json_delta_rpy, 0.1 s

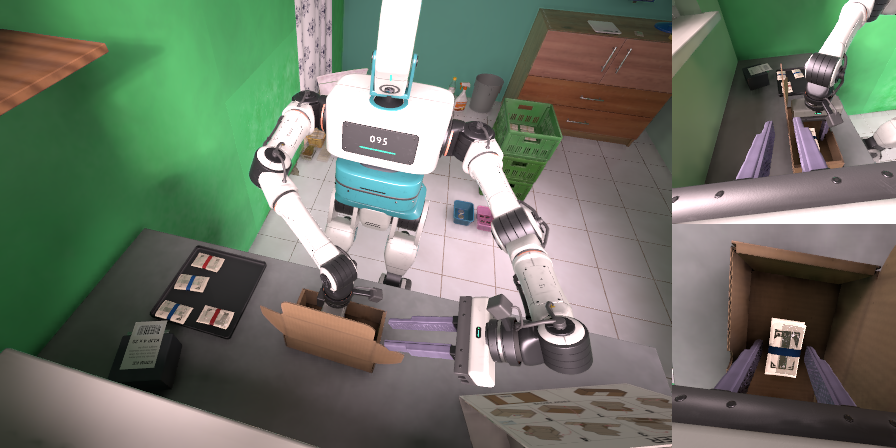R 544 17 30, 2 0 -100, 100 3 2, 65. L 626 154 280, 0 -85 -53, -100 -3 6, 30. Base. Camera 906 124 878, -63 -20 -75, -32 95 2

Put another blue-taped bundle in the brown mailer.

{"right": {"position": {"x": -0.9, "y": -5.1, "z": 16.0}, "rotation": {"roll": 0.0, "pitch": -1.1, "yaw": 0.0}}}
